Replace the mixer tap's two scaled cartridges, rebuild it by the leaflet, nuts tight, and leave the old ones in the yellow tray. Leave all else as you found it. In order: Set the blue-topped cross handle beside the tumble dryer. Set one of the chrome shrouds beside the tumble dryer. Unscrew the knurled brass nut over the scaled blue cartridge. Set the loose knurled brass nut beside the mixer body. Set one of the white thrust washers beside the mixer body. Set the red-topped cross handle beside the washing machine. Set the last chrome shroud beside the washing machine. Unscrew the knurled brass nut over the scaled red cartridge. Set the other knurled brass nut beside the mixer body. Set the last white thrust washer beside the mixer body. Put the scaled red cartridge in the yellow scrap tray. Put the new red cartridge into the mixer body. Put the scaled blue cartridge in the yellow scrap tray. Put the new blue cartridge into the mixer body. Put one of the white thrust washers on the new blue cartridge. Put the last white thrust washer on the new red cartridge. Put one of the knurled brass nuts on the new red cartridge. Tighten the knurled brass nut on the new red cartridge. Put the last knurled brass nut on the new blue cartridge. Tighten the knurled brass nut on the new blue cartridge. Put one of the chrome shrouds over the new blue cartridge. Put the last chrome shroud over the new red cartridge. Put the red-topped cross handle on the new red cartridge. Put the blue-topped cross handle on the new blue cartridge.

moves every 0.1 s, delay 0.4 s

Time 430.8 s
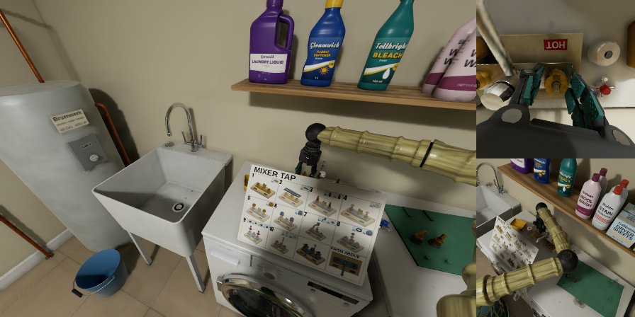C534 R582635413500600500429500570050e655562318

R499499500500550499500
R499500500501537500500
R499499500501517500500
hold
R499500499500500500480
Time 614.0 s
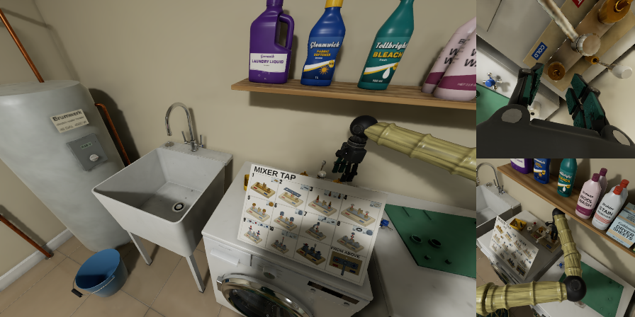C534 R619620399500600500492500600055e672567291

R535519495500457500500
R535519496500457499500
R535519496500457499500
R535519496500457500503
R536518496500457500500
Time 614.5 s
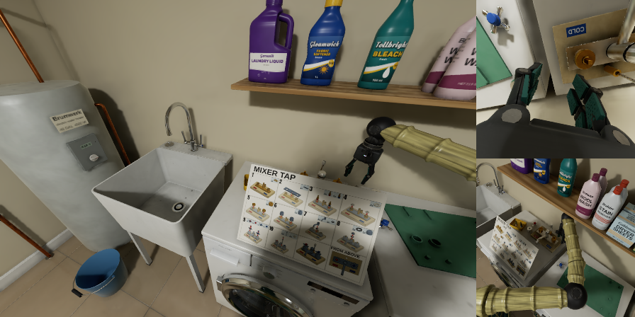C534 R636624397499600500429500571059e675572283

R534518495501459500500
R528515496501465500500
R521511497500474499500
R510505499500486499500
hold
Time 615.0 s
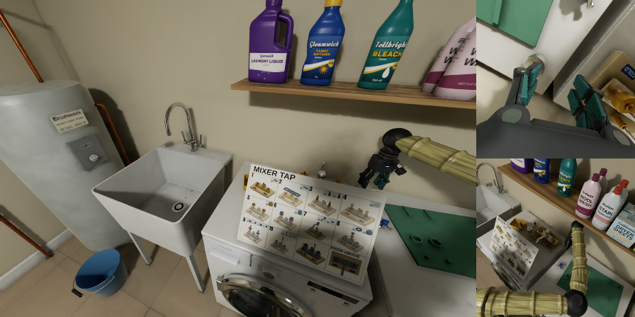C534 R656635395499600499400499498062e677575277

R496497499
hold
hold
hold
R494498499
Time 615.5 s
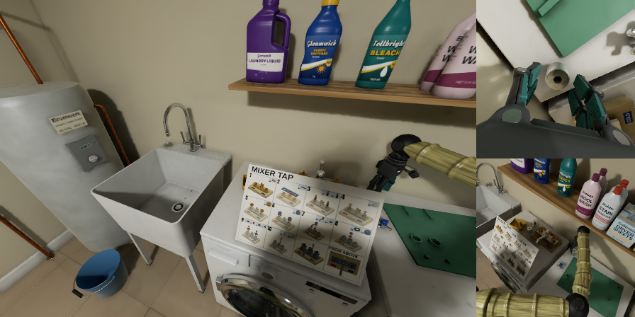C534 R663641394499600500409499459062e675577274

R493498500
R494498500
hold
hold
hold
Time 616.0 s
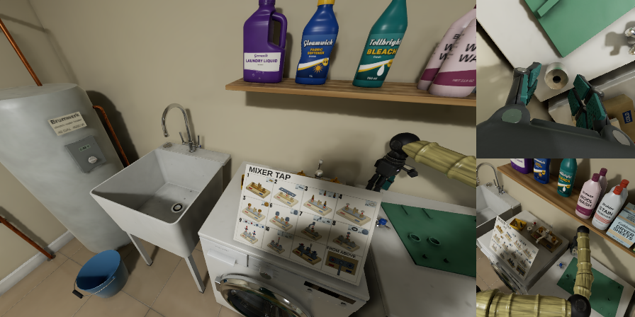C534 R660641394500600500409500459062e672577274

hold
R501511500
R502520499
R502525499
R501525500
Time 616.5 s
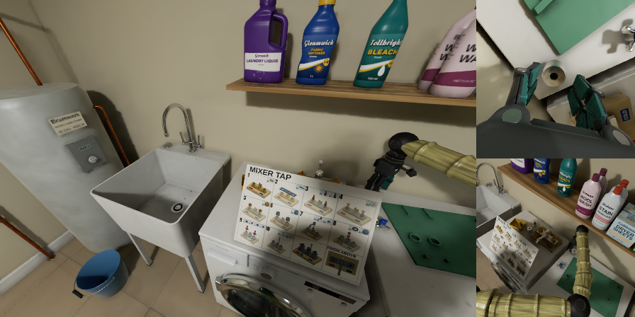C534 R659640394500600500409500459062e673576274

R500518500
R500509500
R500504499
hold
hold
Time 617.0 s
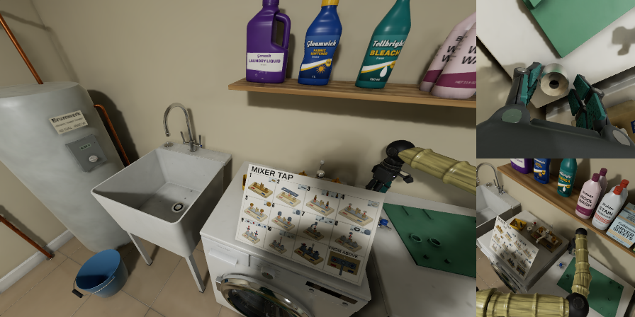C534 R662649394500600500409500459062e675577275

R499499500500500500477
R499499500
hold
hold
hold
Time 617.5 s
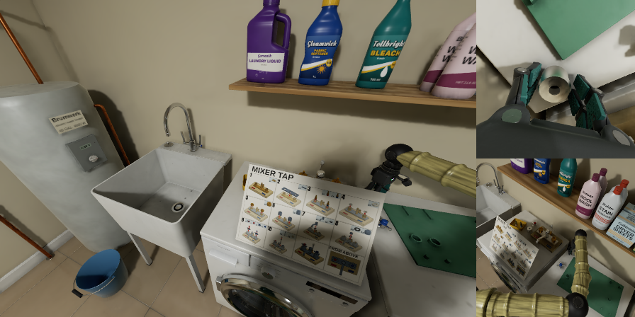C534 R663651394500600500409500459062e676578275

hold
hold
R499500499
R500501499
R501502499
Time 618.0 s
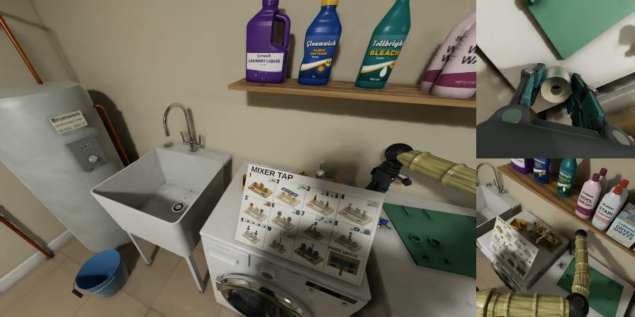C534 R662651394500600500409500459048e675578275

R501502500
hold
hold
R500500499
R498488499
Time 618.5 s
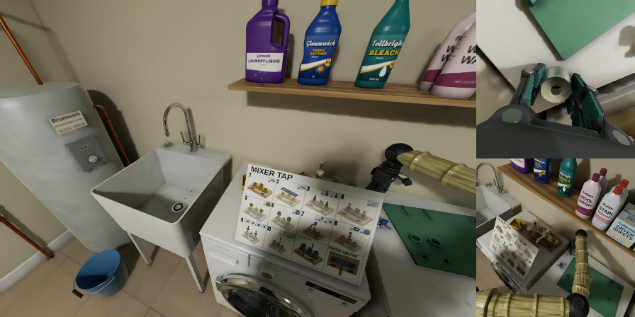C534 R662651394500600500409500459048e675578275

R495475500
R483466502e500499502
R470464503
R459467504
R454470505
